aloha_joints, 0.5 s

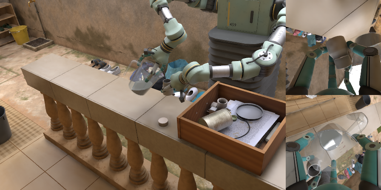R joints 116 20 -131 98 -128 98 6, 580 -245 222, 30 -54 -79, -81 -58 9, 109, tips 0 -63 147, 51 31 147, -55 33 147. L joints 71 6 -77 62 -89 74 9, 524 -160 133, -23 -73 -64, 97 -26 -6, 41, tips 0 46 147, 14 -16 150, -13 -13 150. Torso joints 289. Camera 1414 544 842, -59 -60 -55, -65 75 -12
[1.231, 0.096, -1.343, 1.083, -1.559, 1.292, 0.161, 0.29, 0.000, 0.046, 0.147, 0.014, -0.016, 0.150, -0.013, -0.013, 0.150, 2.024, 0.342, -2.294, 1.706, -2.232, 1.714, 0.110, 0.77, 0.000, -0.063, 0.147, 0.051, 0.031, 0.147, -0.055, 0.033, 0.147, 0.289]

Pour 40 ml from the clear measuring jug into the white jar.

[1.232, 0.096, -1.343, 1.084, -1.560, 1.290, 0.163, 0.18, 0.000, 0.023, 0.142, 0.006, -0.002, 0.145, -0.007, -0.002, 0.146, 2.043, 0.152, -2.408, 1.767, -2.360, 1.858, 0.268, 0.66, 0.001, -0.041, 0.147, 0.016, 0.012, 0.141, -0.019, 0.013, 0.143, 0.289]
